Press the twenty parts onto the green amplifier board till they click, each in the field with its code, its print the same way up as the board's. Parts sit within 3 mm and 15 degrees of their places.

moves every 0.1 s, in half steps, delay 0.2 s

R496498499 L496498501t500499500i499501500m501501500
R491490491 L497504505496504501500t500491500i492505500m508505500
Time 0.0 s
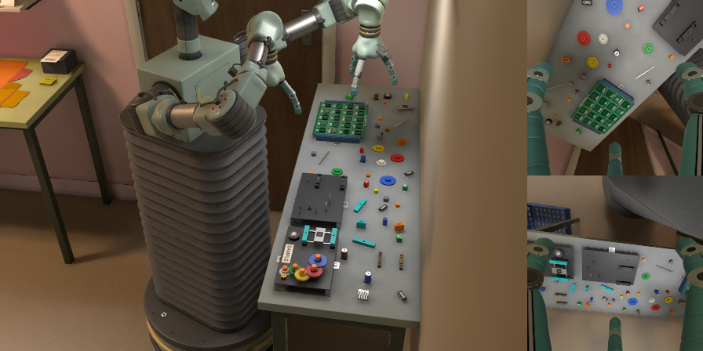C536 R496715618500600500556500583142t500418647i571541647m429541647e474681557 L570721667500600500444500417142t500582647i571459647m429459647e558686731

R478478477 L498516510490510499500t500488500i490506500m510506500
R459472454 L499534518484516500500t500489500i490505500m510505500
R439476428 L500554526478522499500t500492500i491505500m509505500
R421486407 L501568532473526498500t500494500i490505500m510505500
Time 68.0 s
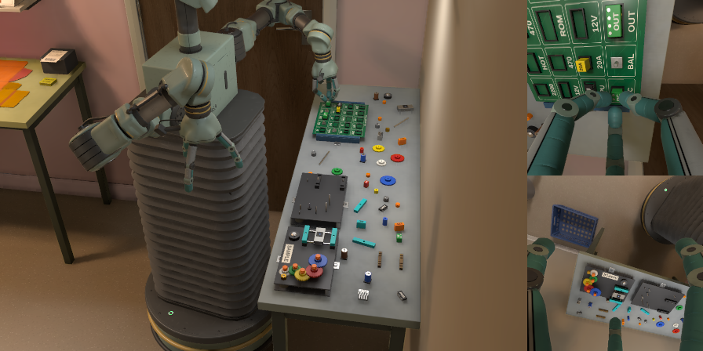C536 R458712548500600500538500592142t500418647i571541647m429541647e398689539 L549777747512599498405511472010t500513647i511493646m489494647e504714807

L502502502501500514500t500495500i496502500m504502500
L500504500501500514500t500495500i496503500m504502500
L500506500501500510500t500498499i498501499m502501499
L498508500502500506500t500495498i495503497m506504497
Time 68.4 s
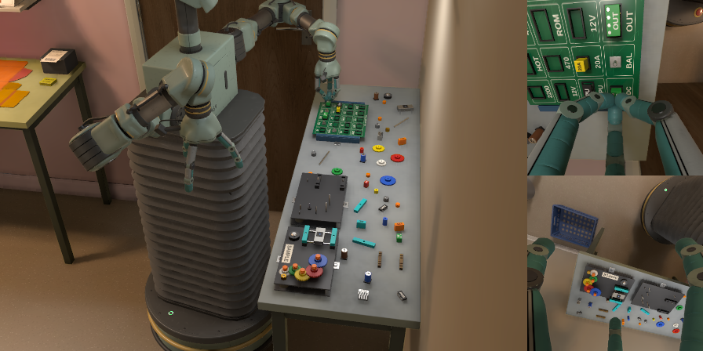C536 R458712548500600500538500592142t500418647i571541647m429541647e398689539 L550777747504600499404503472001t500508647i507495647m493496647e507714805

L498512500i494504497
L498516502t500495498m506504497
L498518502
L498524502t500494497i493504496m508504496
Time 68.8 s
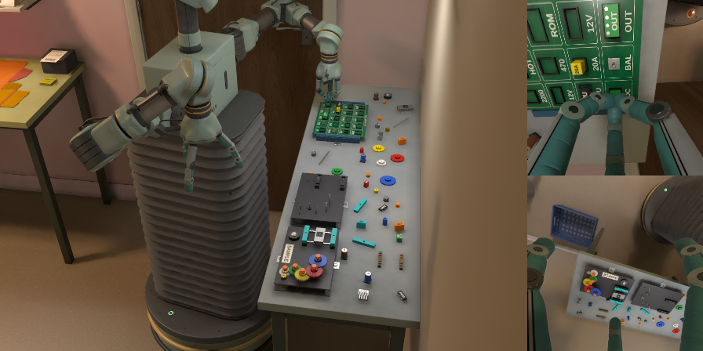C536 R458712548500600500538500592142t500418647i571541647m429541647e398689539 L550779747500600500404500473000t500507647i507496647m493496647e509714804

L498530502t500493496i492505495m509505495
L498534502
L500536504
hold
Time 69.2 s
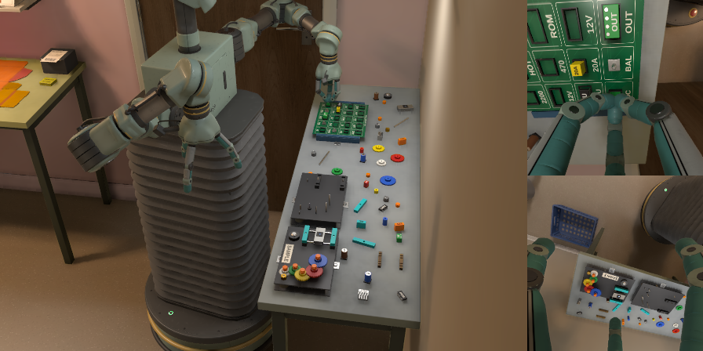C536 R457712548500600500538500592142t500418647i571541647m429541647e399689539 L550780747501600500404501472000t500507646i506496646m494496646e509714804

hold
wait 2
L498512504
L498492504500498502500t500494498
L498468504500492502500t500498499i497502498m503502498
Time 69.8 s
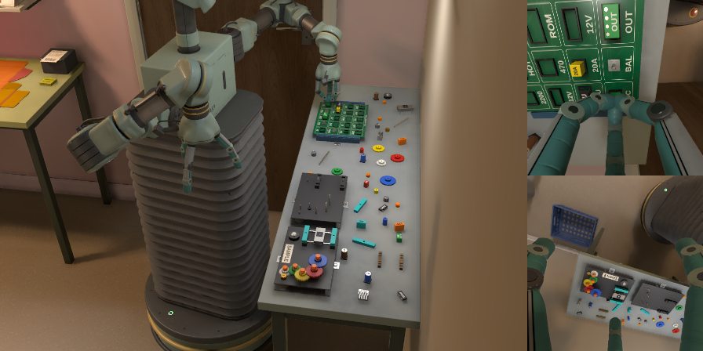C536 R457712548500600500538500592142t500418647i571541647m429541647e399689539 L550780747501600500404501472000t500507646i506496646m494497646e509714804

L496448496500482502500t500507500i505498500m495497500
L488440465500466500500t500512500i510494500m490494500
Re500498500 L476452428500448500500t500512500i510494500m490494500e550478469
L469472392500434500500
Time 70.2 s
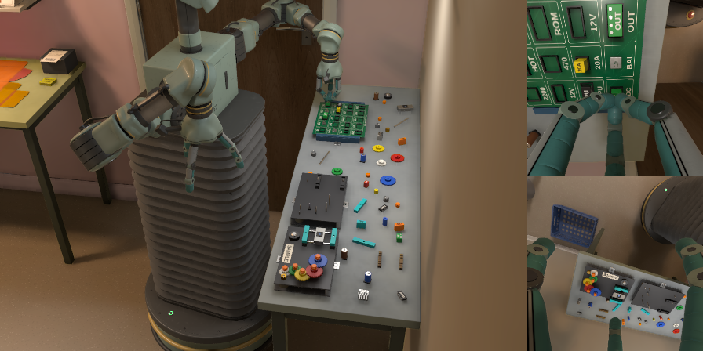C536 R459712548500600500538500592142t500418647i571541647m429541647e399689539 L550777747499600500405499469000t500508647i507496646m493496646e509714804

L466488370500426500500t500503500
L464498360500420500500
L463502357500418500500
L461500357498416500500
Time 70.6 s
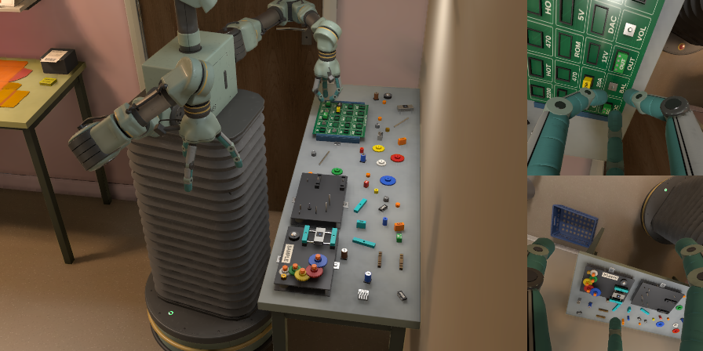C536 R458712548500600500538500592142t500418647i571541647m429541647e398689539 L546771732500600500420500440023t500520647i516490646m484490646e519710797

L459500359498418500500
L459500359498418500500e597512362
L461502359498418500500e587518353
L464502366498422500500e573520350
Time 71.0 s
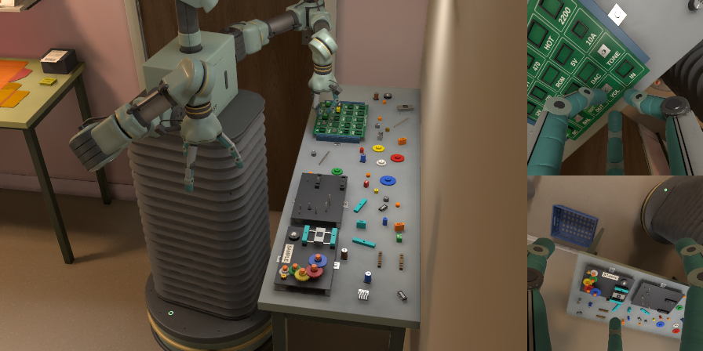C536 R458712548500600500538500592142t500418647i571541647m429541647e398689539 L540771709500600500455500411024t500520647i517490646m483490646e538710779

L466506376498426500500
L470508394498436500500
L475514414500444502500
L483526445500458500500
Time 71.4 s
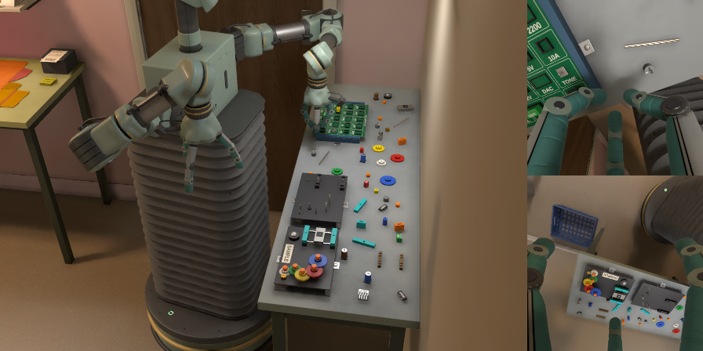C536 R458712548500600500538500592142t500418647i571541647m429541647e398689539 L534772686500600500497500400024t500520647i517490646m483490646e551713754

L492534471500470500500
L496528492498482500500
L498516500498492500500
hold
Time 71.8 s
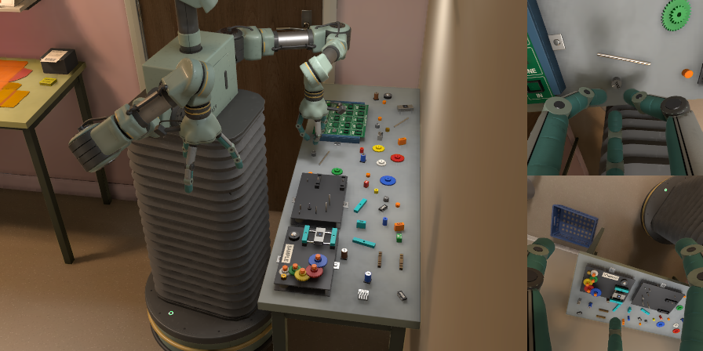C536 R458712548500600500538500592142t500418647i571541647m429541647e398689539 L531776674500600501524501403024t500520647i517490646m483490646e554718741

hold
hold
hold
hold
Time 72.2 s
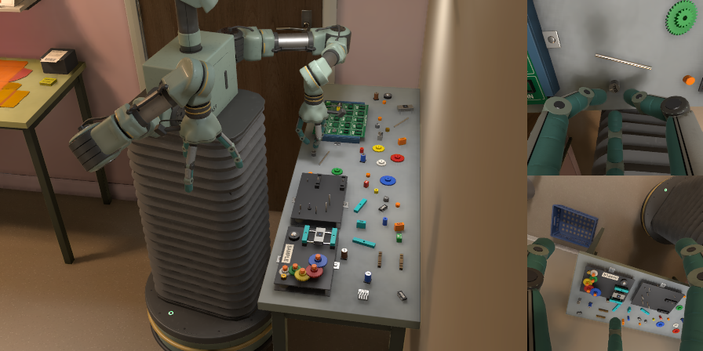C536 R458712548500600500538500592142t500418647i571541647m429541647e398689539 L531778674500600500528500404024t500520647i517490646m483490646e554720740

L500498504
L500498506
hold
hold
hold
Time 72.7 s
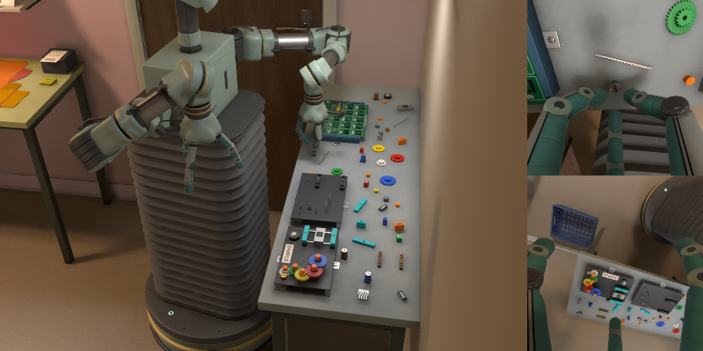C536 R458712548500600500538500592142t500418647i571541647m429541647e398689539 L531778674500600500528500404024t500520647i517490646m483490646e554720741

L500508502
L500520502
L502532502
L502534502
L502536502
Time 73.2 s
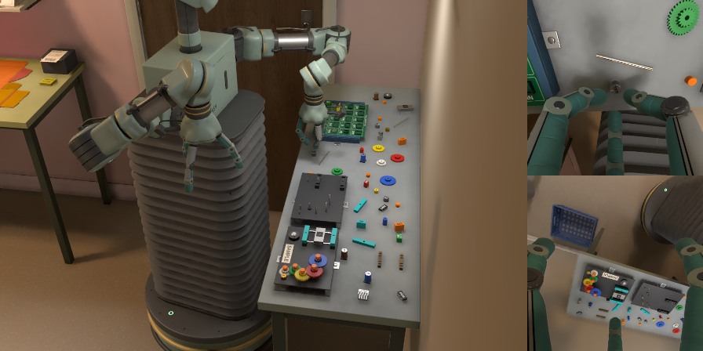C536 R458712548500600500538500592142t500418647i571541647m429541647e398689539 L531779674500600500527500404024t500520647i517490646m483490646e554721741

L500534504
L498530504
L498522502
L498512502
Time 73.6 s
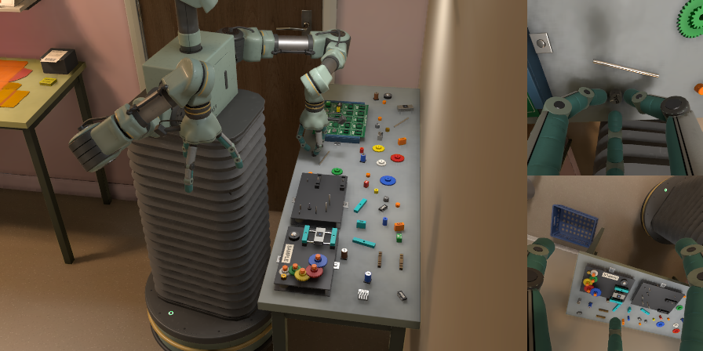C536 R458712548500600500538500592142t500418647i571541647m429541647e398689539 L532786674500600500528500404024t500520647i517490646m483490646e553725741

hold
hold
Lt500496500i497502500m503502500
Lt500495500i496502500m504502500
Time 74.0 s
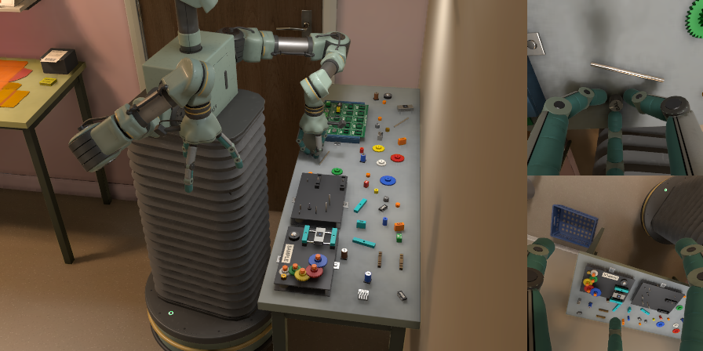C536 R458712548500600500538500592142t500418647i571541647m429541647e398689539 L531789674500600500527500404024t500520647i517490646m483490646e553727741

Lt500495500i496502500m504502500
Lt500495500i496503500m504502500
Lt500495500i496503500m504502500
Lt500500499i498501500m500501500
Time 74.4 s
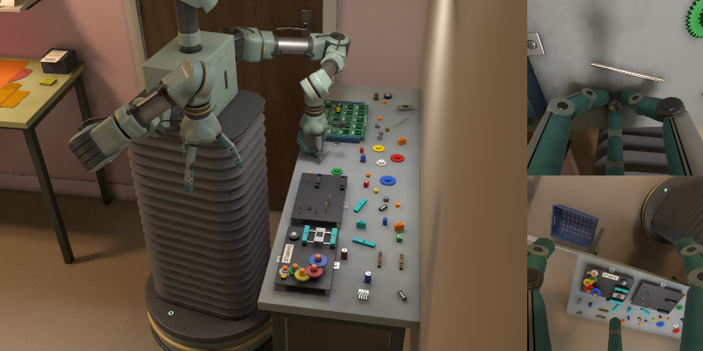C536 R458712548500600500538500592142t500418647i571541647m429541647e398689539 L531789674500600500527500404017t500516647i514492646m486492646e553727741

Lt500497498i496502498m504503498
Lt500494497i493504496m507505496
hold
L500490502m507504496
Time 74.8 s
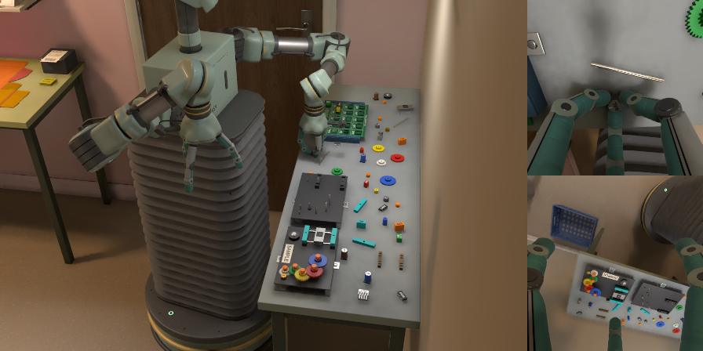C536 R458712548500600500538500592142t500418647i571541647m429541647e398689539 L531788674500600500527500404013t500514646i512493647m487493647e553727741

L498480502
L500466502
L498462502
L498468502
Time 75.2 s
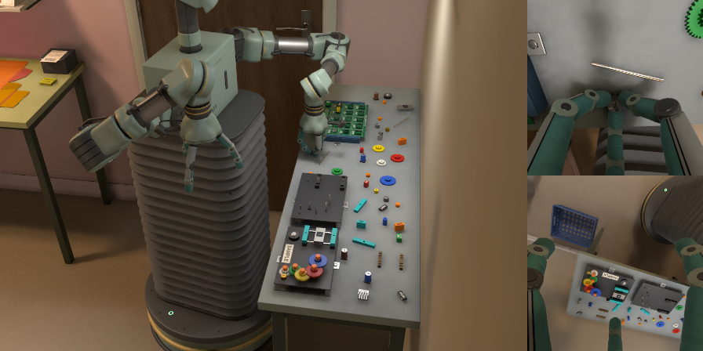C536 R458712548500600500538500592142t500418647i571541647m429541647e398689539 L531787674500600500528500404012t500513647i512493646m488493646e553725741

L498482502
hold
hold
hold
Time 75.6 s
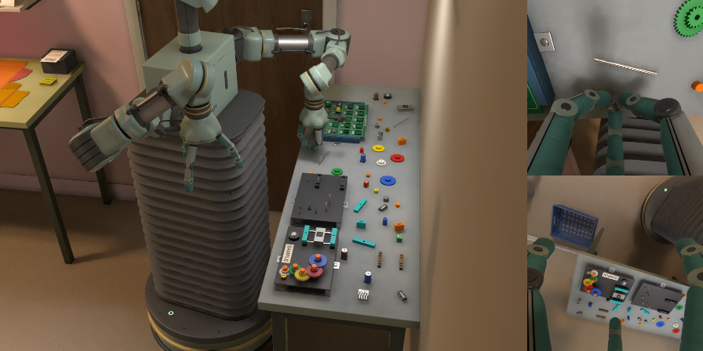C536 R458712548500600500538500592142t500418647i571541647m429541647e398689539 L531783674500600500527500404012t500513647i512493646m488493646e554723741

L503486514500516500500
L506474530500532500500
L512468559498554500500
L519470583498568500500
L524476604498582500500
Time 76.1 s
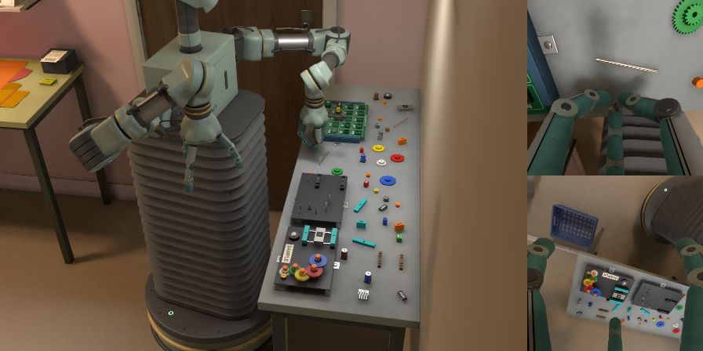C536 R458712548500600500538500592142t500418647i571541647m429541647e398689539 L532781676500600500521500402012t500513647i512493646m488493646e553721743

L527478614498588498500
L527480618498594498500
L529480618498594498500
L529482620498596498500
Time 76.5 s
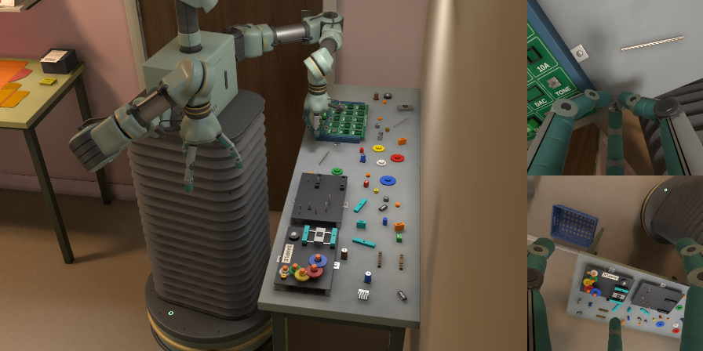C536 R458712548500600500538500592142t500418647i571541647m429541647e398689539 L536777693500600499473499404012t500513647i512493646m488493646e546712766

L529484620498594498500
L529484620498596498500
L529486620498594498500
L527488614500590498500
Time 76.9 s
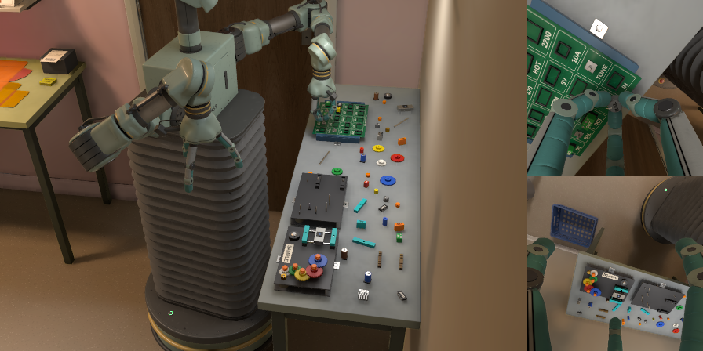C536 R458712548500600500538500592142t500418647i571541647m429541647e398689539 L541774712500600497428498431012t500513647i512493646m488493646e532709786

L526494606500584496500
L519506583500574496500
L514518563500562498500
L508530537500546498500
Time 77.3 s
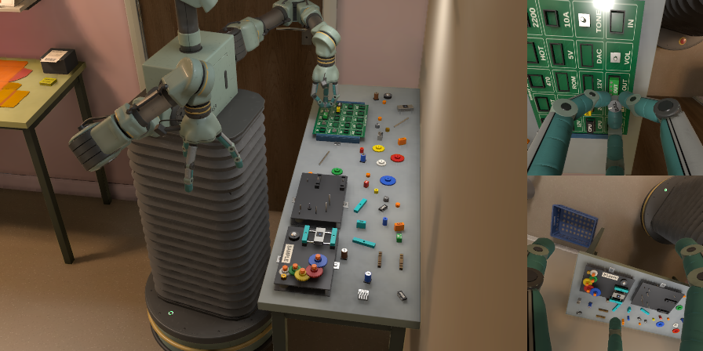C536 R458712548500600500538500592142t500418647i571541647m429541647e398689539 L545773728500600496405498469012t500513647i512493646m488493646e520709796

L503534518500530498500
L500526506500516498500
hold
L498502500m507503497
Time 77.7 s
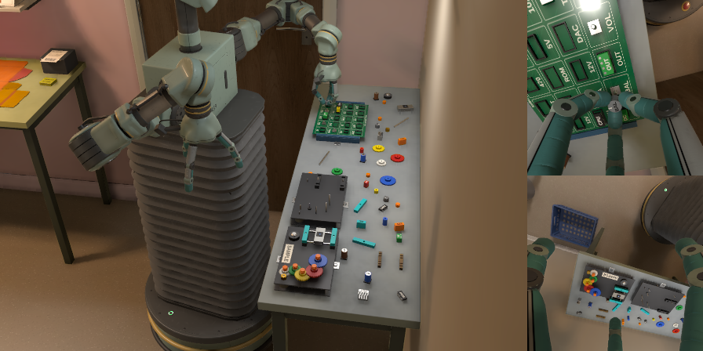C536 R458712548500600500538500592142t500418647i571541647m429541647e398689539 L547777736500600496400500498012t500513647i512493646m488493646e514712801

hold
hold
hold
hold
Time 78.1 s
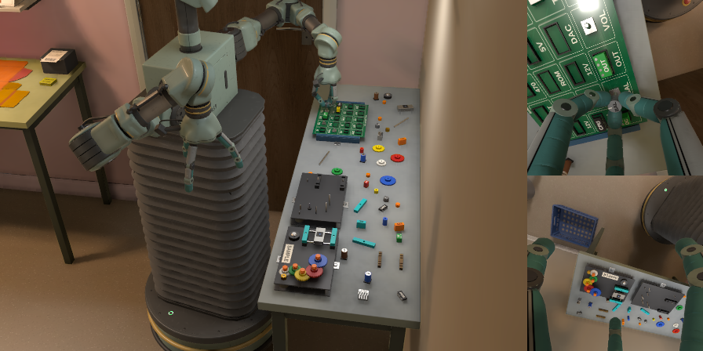C536 R458712548500600500538500592142t500418647i571541647m429541647e398689539 L547779737500600496400500501012t500513647i512493646m488492646e514712801

L498498498
hold
hold
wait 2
L498500502498502502500
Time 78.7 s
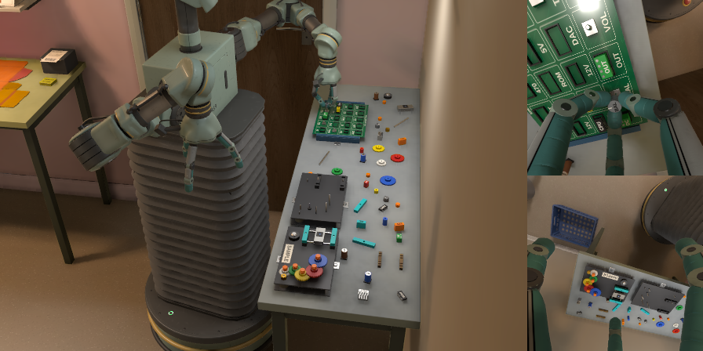C536 R458712548500600500538500592142t500418647i571541647m429541647e398689539 L547779736500600496400500501012t500513647i512493646m488492646e515712800

L496504502
L496506502
L498508500i493503496
L498506500
L498506500
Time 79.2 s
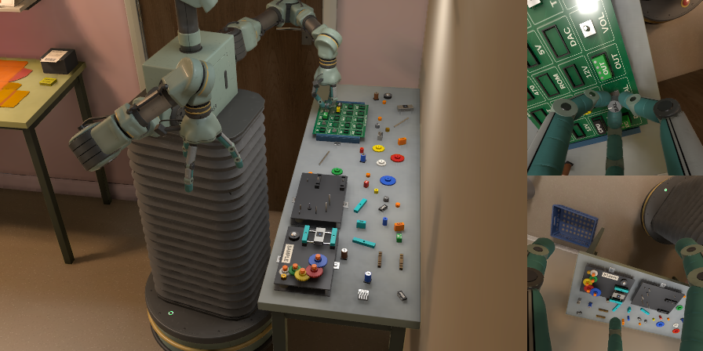C536 R458712548500600500538500592142t500418647i571541647m429541647e398689539 L547780736499600495400499502012t500513647i512493646m488492646e514712801

L498506502
L498506502
hold
hold
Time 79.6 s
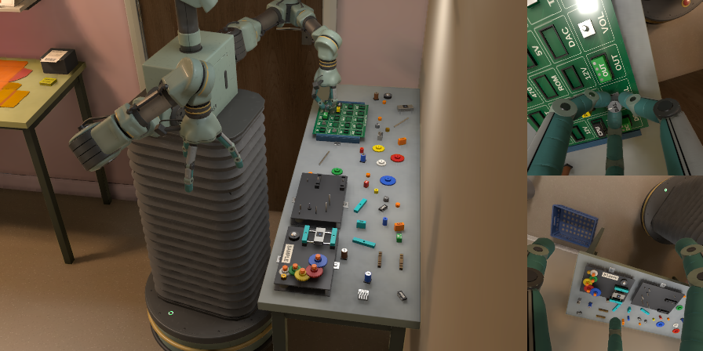C536 R458712548500600500538500592142t500418647i571541647m429541647e398689539 L547781736499600495400499502012t500513646i512493646m488492646e515712800

hold
hold
L498500500498506500500
L498502500498510500500t500496499i495503498m505503498
Lt500499499i498501499m502501499
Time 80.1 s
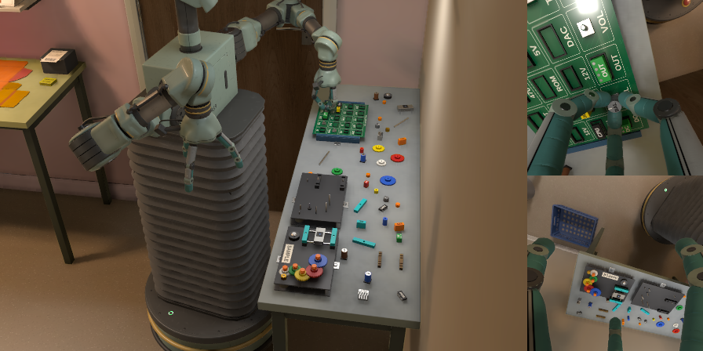C536 R458712548500600500538500592142t500418647i571541647m429541647e398689539 L547781736499600495400499502012t500513646i512493646m488492646e515713800

Lt500501500i501500500m499500500
L498500500t500502500i502499500m498499500
Lt500503500i503498500m498498500
hold
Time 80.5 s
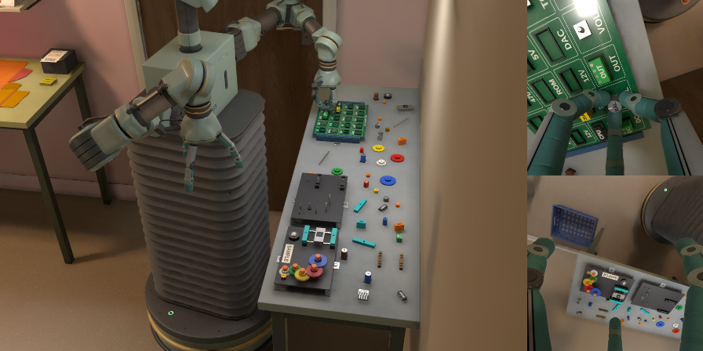C536 R458712548500600500538500592142t500418647i571541647m429541647e398689539 L547782736499600494400499506014t500514647i513492646m486492647e514713801

Li501500500
Lt500502500m499500500
L498496502
L498488502i501500500
L498478502t500499500i500501500m501501500
L498472502t500495498i496503498m505504497
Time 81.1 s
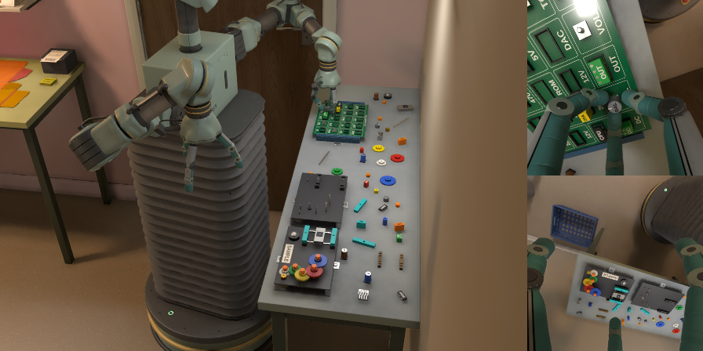C536 R458712548500600500538500592142t500418647i571541647m429541647e398689539 L547782736499600494400499506020t500518647i515491646m485490647e515713800

L500472500t500496500i498501500m503502500
L500478500502498500500t500496500i497502500m504502500
L500484500504496498500t500497501i498501501m502501501
L500488500506496498500t500496500i497501500m503502500
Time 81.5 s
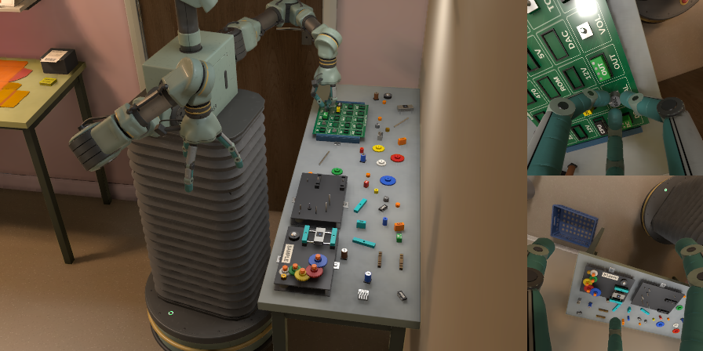C536 R458712548500600500538500592142t500418647i571541647m429541647e398689539 L547778736499600494400499506013t500514646i513493646m487493646e514712801

L498494502506496498500t500495500i496502500m504503500
L498498500506496498500t500495500i496502500
L498502502506496498500t500495500m504502500
L498506500t500495500i496502500m504502500
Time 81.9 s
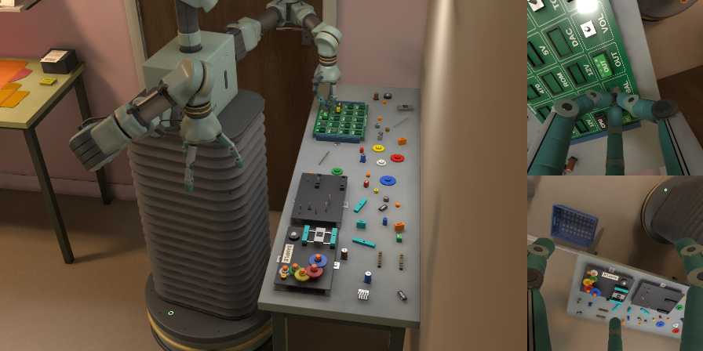C536 R458712548500600500538500592142t500418647i571541647m429541647e398689539 L547777736499600497400500504007t500510646i510494646m490494646e515712800

L498510502502498500500i496502500m505503500
L498514500i496503500
L498518502t500495498i496503498m505503497
L498520500t500494497i494504496m506504496
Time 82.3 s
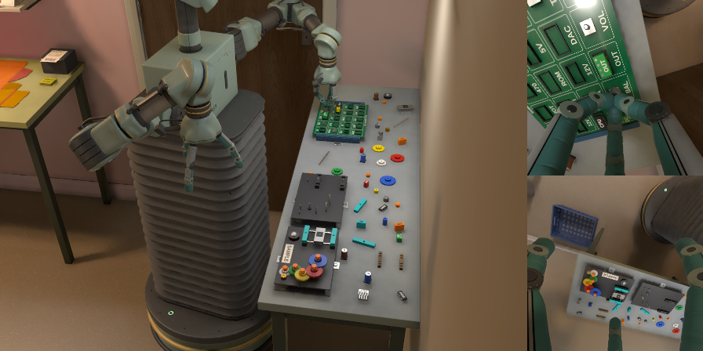C536 R458712548500600500538500592142t500418647i571541647m429541647e398689539 L547778736500600500400500502000t500507648i508495647m493495648e516712799

L496528502t500492496i492504495m508505495
L498530502t500491496i491505495m510505495
L498534502
hold
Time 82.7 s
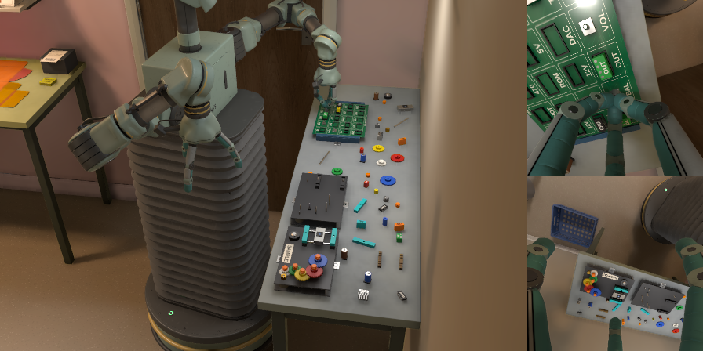C536 R458712548500600500538500592142t500418647i571541647m429541647e398689539 L547779736501600500400501502000t500506648i507495647m494496647e517712799

hold
hold
L500512504
L500490504m507505497
L500468502500498502500t500498498i496503497m502503499
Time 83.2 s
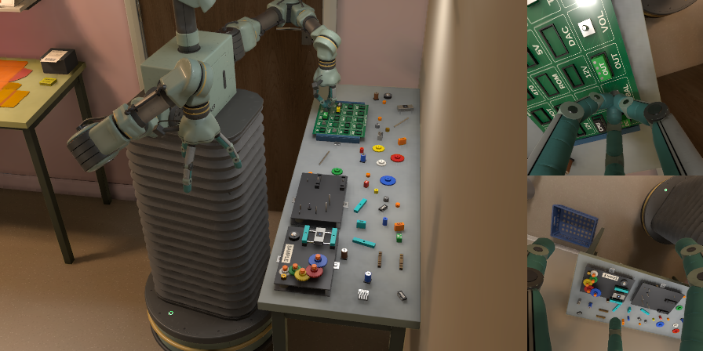C536 R457712548500600500538500592142t500418647i571541647m429541647e399689539 L547779736501600500400501502000t500506647i507495647m495496646e517712799

L504448498500496500500t500508499i505498499m493497500
L524444475500492500500t500513498i511494499m487494500
L547456451500490500500t500514499i512494500m487493500e557468455
L573476428500488500500t500510500
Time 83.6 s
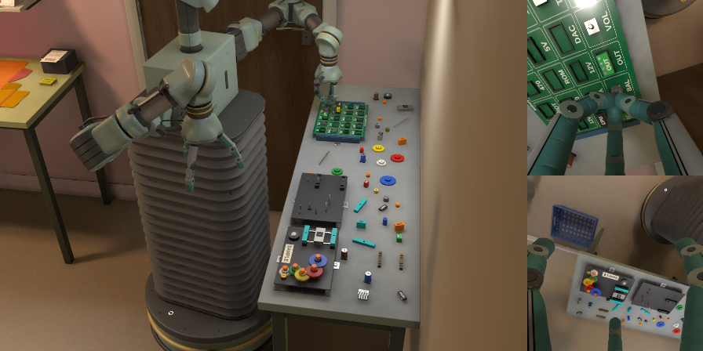C536 R458712548500600500538500592142t500418647i571541647m429541647e398689539 L549774735500600500400500500008t500512646i510494646m490494646e517711798

L587490415500486500500
L594498412500484498500
L594502410500484498500
L594504412498484498500
